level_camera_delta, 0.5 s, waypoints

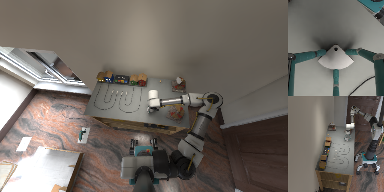R 68 944 341, 0 100 0, -100 0 -2, 56, tips 0 -35 199, 30 17 199, -30 17 199. Base. Camera 965, 0 89 46, 100 0 0

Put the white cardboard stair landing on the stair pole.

R575401487500473500485t500509498i486495497m514492497 B500500500
